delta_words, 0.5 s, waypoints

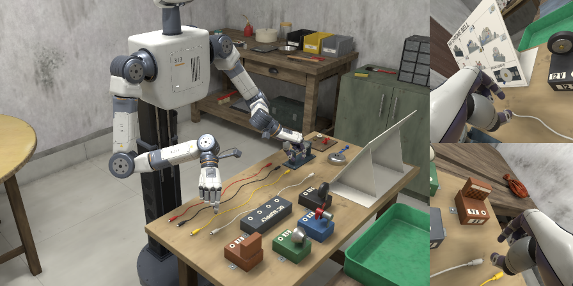R -13 834 1141, -1 96 -26, 8 -26 -96, 11, tips 15 28 124, 15 65 125, 6 44 74, -10 40 66, -22 39 59. L 321 813 1447, 29 96 -1, -95 28 15, 11, tips 15 -28 124, 15 -65 125, 6 -43 74, -10 -40 66, -21 -39 60. Base. Camera 937, -1 46 89, 100 2 0

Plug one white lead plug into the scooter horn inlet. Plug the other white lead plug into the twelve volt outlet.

R right 3 down 44 near 1 tipnear 5 ccw 16 tipleft 30 open 1t500500500i500501500m500500500r500500500l500500500 L right 54 down 37 away 36 tipaway 30 cw 17 tipright 8 close 1t500500500i500500500m500500500r499500500l501500500 B500500500
